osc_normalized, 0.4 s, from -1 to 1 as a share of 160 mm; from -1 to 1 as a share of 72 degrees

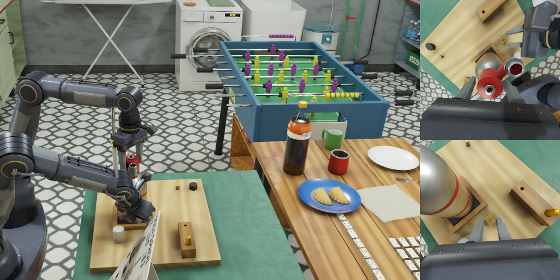R 514 -85 97, 29 39 -87, 81 -59 0, 28. L 477 34 245, 0 0 -100, -69 -73 0, 64. Base. Camera 499 -1351 1041, 15 88 -46, 99 -14 5

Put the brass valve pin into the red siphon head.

[0.000, 0.000, 0.000, 0.000, 0.000, 0.000, 0.49, 0.001, 0.000, 0.000, 0.001, 0.001, -0.003, 0.26, 0.000, 0.000, 0.000]
